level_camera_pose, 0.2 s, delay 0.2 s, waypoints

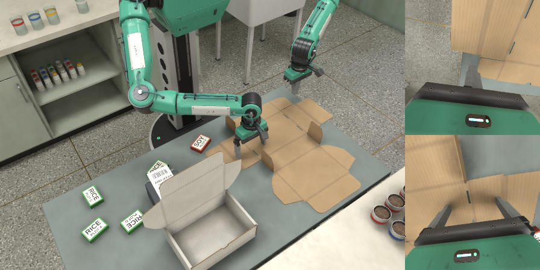R 137 1033 860, 5 100 -7, -84 0 -55, 110. L 344 997 1138, 0 100 -1, -84 -1 -54, 0. Base. Camera 1048, -3 74 67, 100 5 0
R534758465505600493416500445110 L586749535500600499416499446000 B500500500

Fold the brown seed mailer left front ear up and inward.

R534763465506600493416501445110 L586750534499600499416498446000
